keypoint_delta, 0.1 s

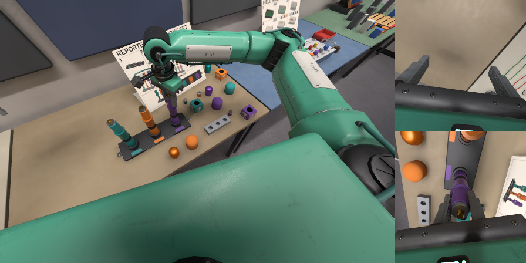R -106 396 371, 0 100 -1, -80 0 60, 29. L -555 271 172, 0 100 -1, -58 -1 -81, 110. Base. Camera 568, 0 86 51, 100 0 0

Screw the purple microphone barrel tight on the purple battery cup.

R500510500483501496524501506 L500500501499500500499500500 B500500500
